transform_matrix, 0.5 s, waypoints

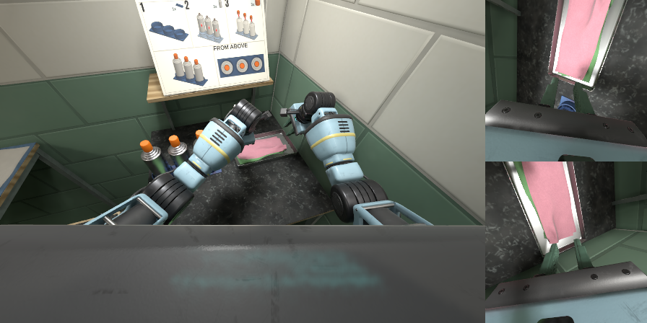R 650 -196 158, 43 22 -88, 85 23 47, 30. L 596 -4 157, 48 3 -88, -85 -24 -47, 30. Base. Camera 84 0 637, 63 0 -78, 0 -100 0
right matrix: -0.308 0.850 0.427 0.650 0.947 0.233 0.221 -0.196 0.089 0.472 -0.877 0.158; gripper: 0.030
left matrix: 0.225 -0.849 0.479 0.596 -0.970 -0.241 0.028 -0.004 0.092 -0.471 -0.877 0.157; gripper: 0.030
base: 0.000 0.000 0.000

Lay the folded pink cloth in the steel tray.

done
